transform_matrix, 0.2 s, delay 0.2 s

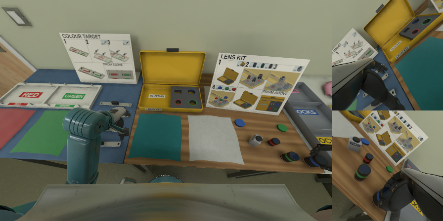R 233 -649 53, 0 0 -100, 100 0 0, 36, tips 15 22 124, 21 72 125, 4 75 125. L 370 184 112, -4 0 -100, -100 0 4, 96, tips 15 12 123, 21 -106 124, 4 -106 125. Base. Head 0 55. Camera 139 0 557, 57 0 -82, 0 -100 0
right matrix: 0.000 1.000 -0.001 0.233 1.000 0.000 0.001 -0.649 0.001 -0.001 -1.000 0.053; gripper: 0.036; thumb: 0.015 0.022 0.124; index: 0.021 0.072 0.125; middle: 0.004 0.075 0.125
left matrix: 0.000 -0.999 -0.040 0.370 -1.000 0.000 -0.001 0.184 0.001 0.040 -0.999 0.112; gripper: 0.096; thumb: 0.015 0.012 0.123; index: 0.021 -0.106 0.124; middle: 0.004 -0.106 0.125
base: 0.000 0.000 0.000
head: -0.001 0.960

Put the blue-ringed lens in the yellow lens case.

right matrix: 0.000 1.000 0.000 0.239 1.000 0.000 0.000 -0.639 0.000 0.000 -1.000 0.098; gripper: 0.021; thumb: 0.017 0.043 0.119; index: 0.021 0.060 0.123; middle: 0.004 0.067 0.123
head: 0.000 0.960
